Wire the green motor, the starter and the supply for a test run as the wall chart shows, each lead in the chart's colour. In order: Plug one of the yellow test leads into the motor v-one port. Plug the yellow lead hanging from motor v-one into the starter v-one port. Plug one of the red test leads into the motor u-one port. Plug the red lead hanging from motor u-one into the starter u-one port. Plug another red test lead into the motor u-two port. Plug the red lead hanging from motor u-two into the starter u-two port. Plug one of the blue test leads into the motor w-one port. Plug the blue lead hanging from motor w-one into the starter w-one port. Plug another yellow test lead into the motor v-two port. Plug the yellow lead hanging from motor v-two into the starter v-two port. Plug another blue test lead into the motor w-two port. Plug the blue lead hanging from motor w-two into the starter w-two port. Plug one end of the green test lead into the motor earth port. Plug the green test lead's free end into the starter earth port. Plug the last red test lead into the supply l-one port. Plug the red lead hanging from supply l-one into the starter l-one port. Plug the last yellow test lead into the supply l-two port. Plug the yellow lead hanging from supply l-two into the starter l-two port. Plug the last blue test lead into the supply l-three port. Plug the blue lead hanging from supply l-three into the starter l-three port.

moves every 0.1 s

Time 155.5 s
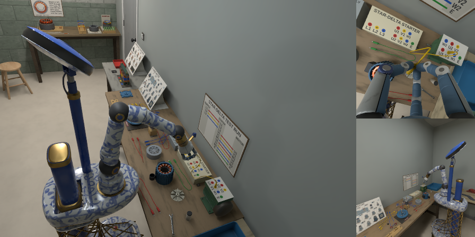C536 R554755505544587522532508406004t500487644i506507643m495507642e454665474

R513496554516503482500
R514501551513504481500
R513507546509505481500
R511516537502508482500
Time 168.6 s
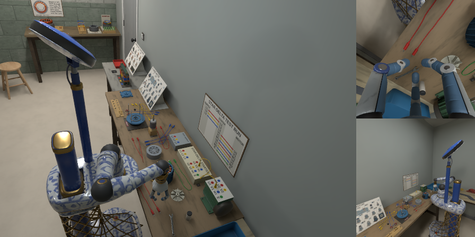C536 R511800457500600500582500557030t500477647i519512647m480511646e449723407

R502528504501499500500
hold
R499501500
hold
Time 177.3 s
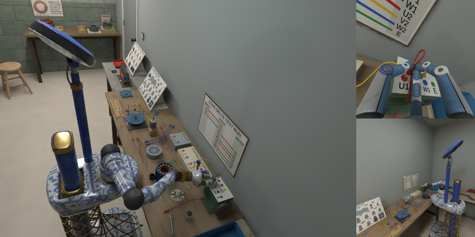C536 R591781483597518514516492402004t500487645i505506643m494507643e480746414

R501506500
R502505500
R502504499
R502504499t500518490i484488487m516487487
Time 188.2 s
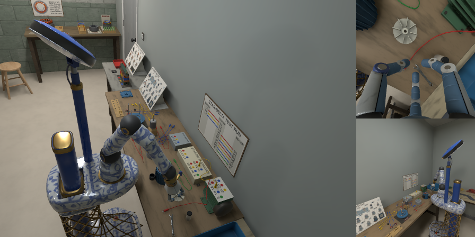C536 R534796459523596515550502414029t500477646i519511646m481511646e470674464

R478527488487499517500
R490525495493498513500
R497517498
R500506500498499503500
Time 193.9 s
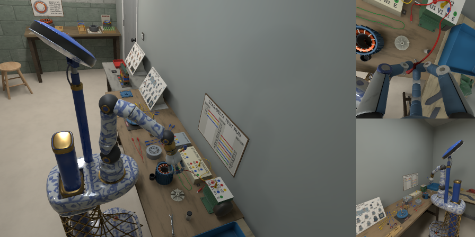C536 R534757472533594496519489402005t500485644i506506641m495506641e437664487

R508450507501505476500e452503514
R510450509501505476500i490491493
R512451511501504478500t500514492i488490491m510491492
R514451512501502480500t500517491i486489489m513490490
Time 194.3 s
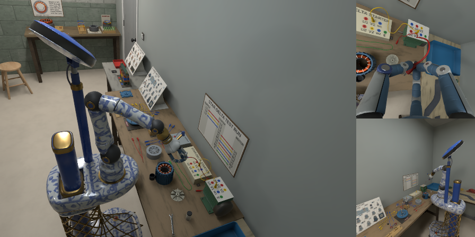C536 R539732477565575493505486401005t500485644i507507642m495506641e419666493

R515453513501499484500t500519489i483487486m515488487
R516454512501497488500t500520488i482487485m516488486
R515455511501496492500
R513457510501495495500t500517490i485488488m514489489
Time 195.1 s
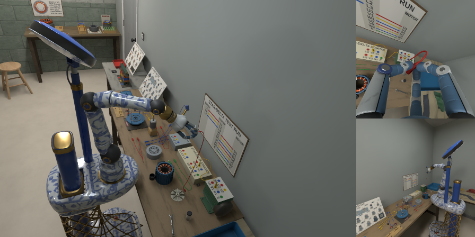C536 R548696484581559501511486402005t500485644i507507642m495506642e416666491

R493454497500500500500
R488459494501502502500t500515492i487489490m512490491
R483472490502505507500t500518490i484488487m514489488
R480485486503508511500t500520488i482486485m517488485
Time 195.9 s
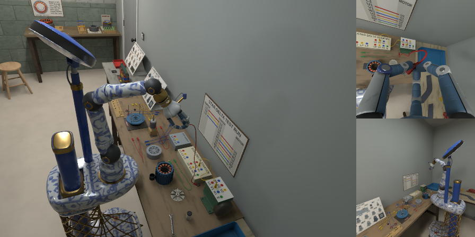C536 R533677476566575494500492400004t500486644i506506642m495506641e419666492

R470505479501512514500
R472505481501511514500
R475505483500509512500
R478504485500507509500
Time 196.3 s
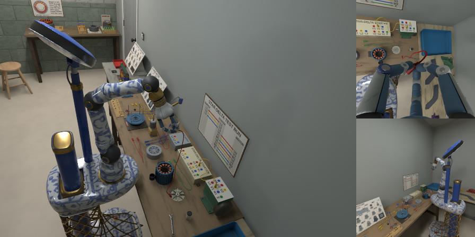C536 R520679467550586487486493401004t500486644i506506642m495506641e419666493

R481502487500505506500
R484501489
R488501491t500517490i485488488m514489488
R491500493t500513493i490491493m509492493
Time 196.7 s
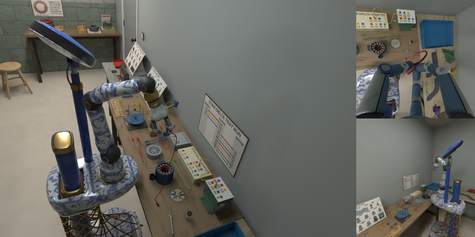C536 R511680462543589485481492402004t500486644i506506642m495506641e417666494

R494499496
R497500498t500513493
Ri490491492
hold
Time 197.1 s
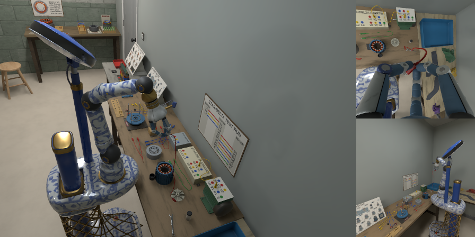C536 R510679461543589484481492402005t500485644i507507642m495506642e416666494

hold
hold
hold
hold
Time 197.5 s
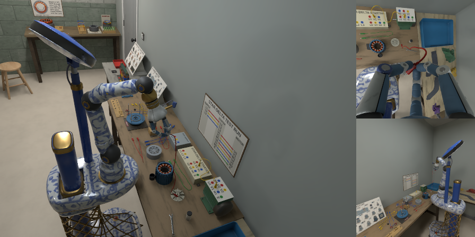C536 R510679461543589484481492402005t500485644i507507642m495506642e416666494

hold
hold
hold
hold
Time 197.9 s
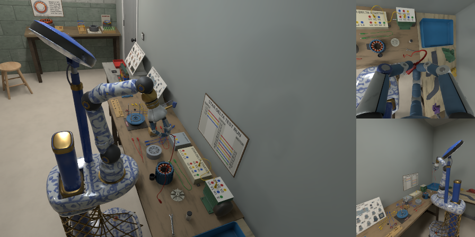C536 R510680461543589484481492402005t500485644i507507642m495506642e417666494

hold
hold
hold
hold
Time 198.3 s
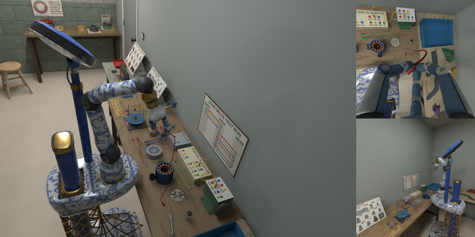C536 R510680461543589484481492402005t500485644i507507642m495506642e416666494

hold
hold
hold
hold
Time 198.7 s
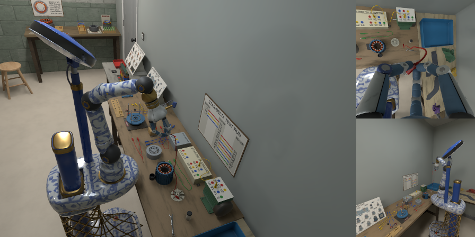C536 R510680461543589484481492402005t500485644i507507642m495506642e416666494

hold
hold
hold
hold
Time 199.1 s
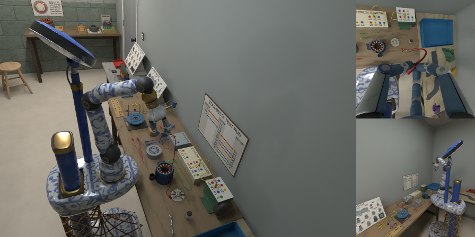C536 R510680461543589484481492402005t500485644i507507642m495506642e416666494

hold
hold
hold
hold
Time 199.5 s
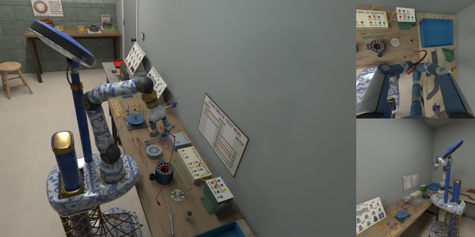C536 R510680461543589484481492402005t500485644i507507642m495506642e416666494

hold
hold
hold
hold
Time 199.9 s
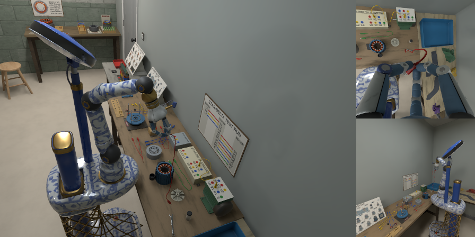C536 R510680461543589484481492402005t500485644i507507642m495506642e416666494

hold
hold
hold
Ri489491492
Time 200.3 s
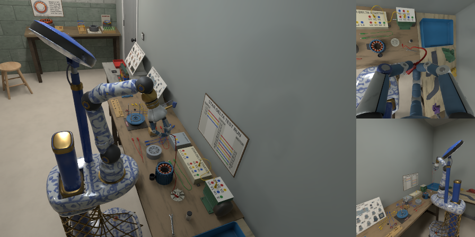C536 R510680461543589484481492402005t500485644i507507642m495506642e416666494

hold
hold
hold
hold
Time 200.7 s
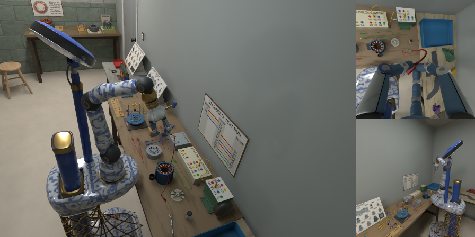C536 R510680461543589484481492402005t500485644i506507642m495506642e416666494

hold
hold
hold
hold
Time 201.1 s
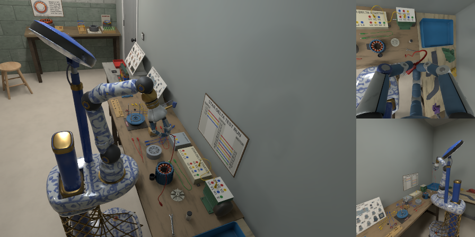C536 R510680461543589484481492402005t500485644i506507642m495506642e416666494

hold
hold
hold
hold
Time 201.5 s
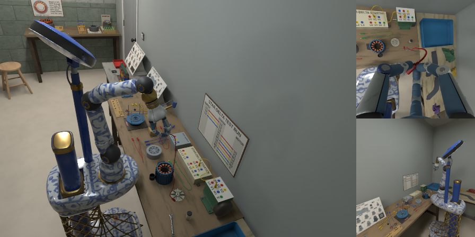C536 R510680461543589484481492402005t500485644i506507642m495506642e416666494

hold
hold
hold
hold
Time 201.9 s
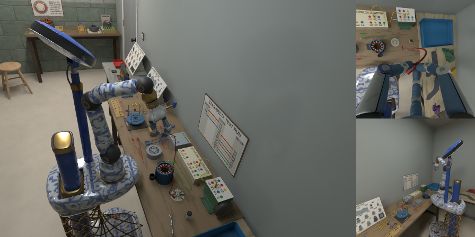C536 R510680461543589484481492402005t500485644i506507642m495506642e416666494

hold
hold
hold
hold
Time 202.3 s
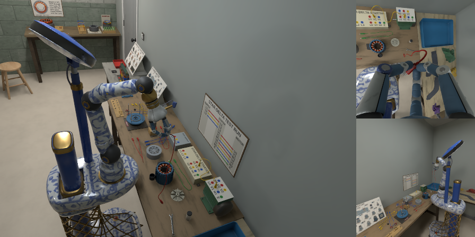C536 R510680461543589484481492402005t500485644i506507642m495506642e416666494

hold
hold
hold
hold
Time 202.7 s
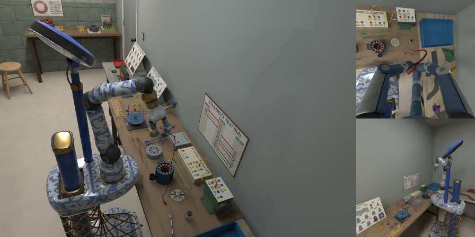C536 R510680461543589484481492402005t500485644i506507642m495506642e416666494

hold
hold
Re496500493
Re494500487
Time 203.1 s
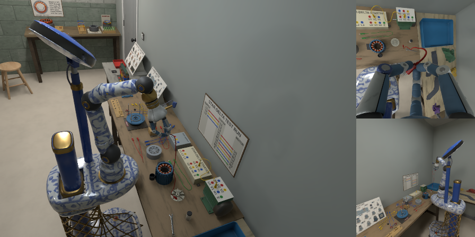C536 R510680461543589484481492402005t500485644i506507642m495506642e416666493

R499499499e495501485
Re495501485
R497507501500499500500
R492519501
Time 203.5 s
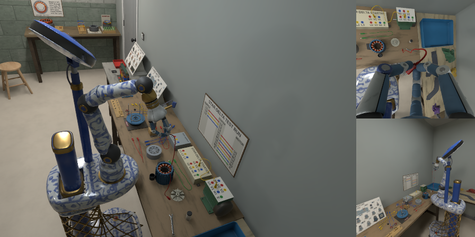C536 R509681461543589485481492402005t500485644i506507642m495506642e413666487

R487531502499499499500
R484541504t500515491i486489488m512490490
R486547504t500517490i484487486m515489488e469514500
R490549503502500499500t500520488i481486484m517487485e474513499
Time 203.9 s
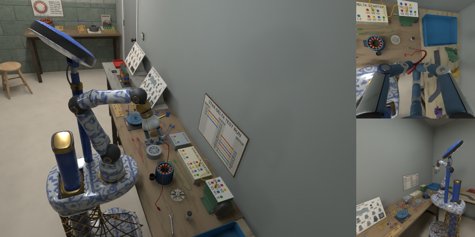C536 R504697462544588484482491402005t500485644i506506641m495506642e401671488

R499549504503499497500
R509547505503499495500
R521544508502499493500
R530537509501498492500
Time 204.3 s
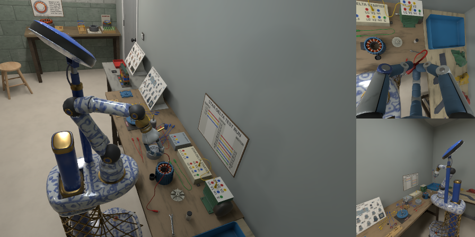C536 R506715464549586487482495402004t500486644i506506641m495506641e396674488

R537531511500496490500
R541527512499495489500
R543524512498495488500
R544523513498496487500
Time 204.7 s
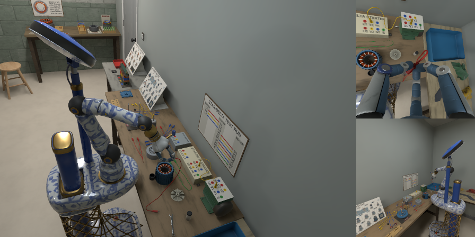C536 R522728468560579489487497401004t500486644i506506641m495505641e405670487

R544523513498496487500
R543522513498495487500
R544522512498495487500
R544523512498496488500
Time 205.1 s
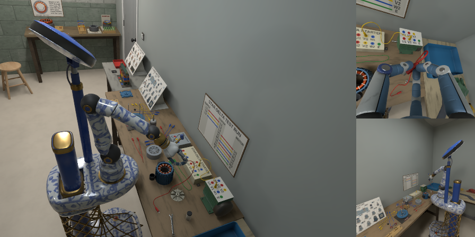C536 R543738474575566491493495400004t500486644i506506641m495505641e421665487

R544523513497496488500
R544522513497496488500
R543522512497497487500
R544523512497497487500
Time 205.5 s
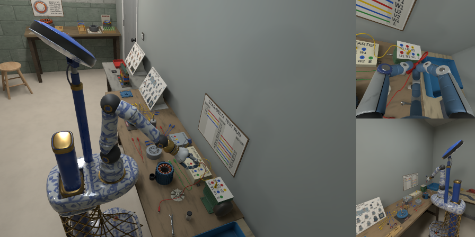C536 R561748479585552493497492400004t500486644i506506641m495505641e444664487

R545524512497497487500
R545524512496498487500
R545525510494499485500
R543527506492501484500
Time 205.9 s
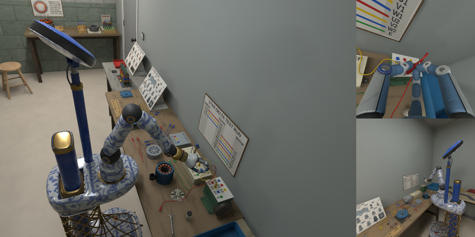C536 R580758483593536492497485401004t500486644i506506641m495505641e471671480

R536533503491503485500i483486485m517488486
R525541501492504487500
R515542500495503491500
R507535499e534533496
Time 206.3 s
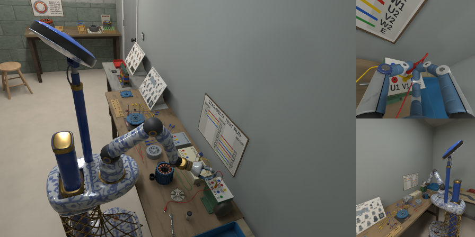C536 R591773483597518484489476404004t500486644i506506641m495505641e496688480

R502522499t500518490i485488488m514490489e519520495
R500510500t500515491i488489490m512491491e508509497
Rt500513493i490491493m509493493
Rt500514493i489491492m511492492
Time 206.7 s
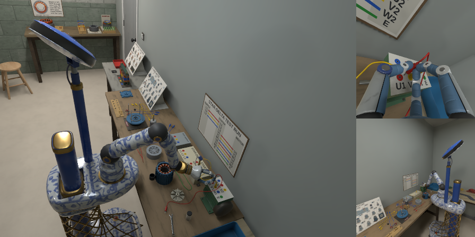C536 R592779483597517484489476404004t500485644i506506641m495505641e500694478

hold
R500501500
R499504501501500502500
R499508503502501504500
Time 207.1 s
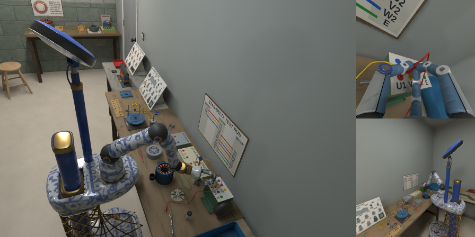C536 R592780483597517484489476404004t500485645i506506642m495505641e501694478

R499507503502501503500
R500505502
hold
R500500499
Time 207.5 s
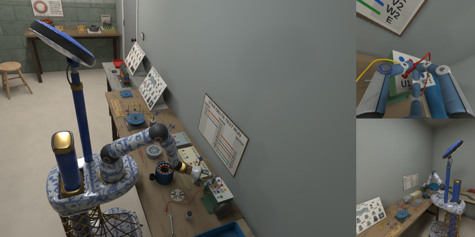C536 R591782484596521484489478403005t500485645i506506642m495505641e501694479

hold
hold
R501502498500500499500
R502503497499500498500
R503504497
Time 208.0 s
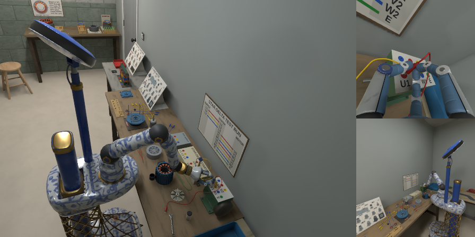C536 R592783483597520484488477403005t500485645i506506642m495505642e502695478

R502503498
R501503498
Rt500517491i485489490m514490490
R501504499500500500500t500520489i483487487m516488487
